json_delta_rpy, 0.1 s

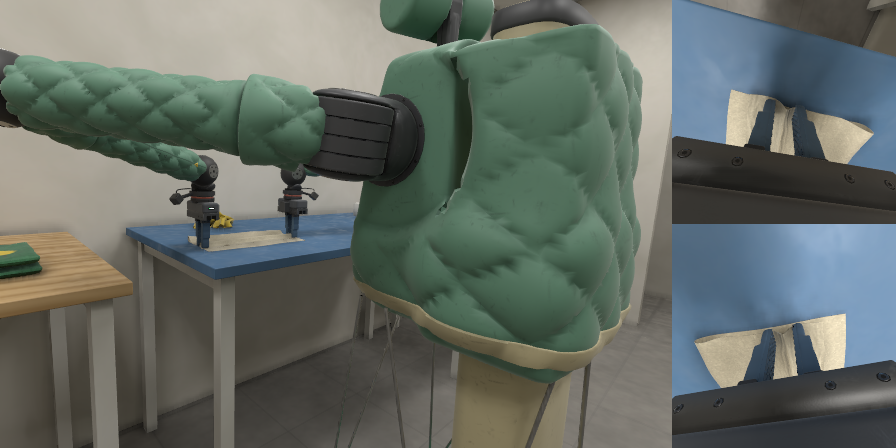R 696 -126 814, 0 1 -100, -100 -1 0, 21. L 695 196 814, 0 0 -100, 100 0 0, 21. Base. Camera -346 670 1040, 71 -69 -14, -69 -72 4

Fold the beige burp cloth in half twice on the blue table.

{"right": {"position": {"x": -1.5, "y": 0.1, "z": -0.6}, "grip": 0.24}, "left": {"grip": 0.24}}
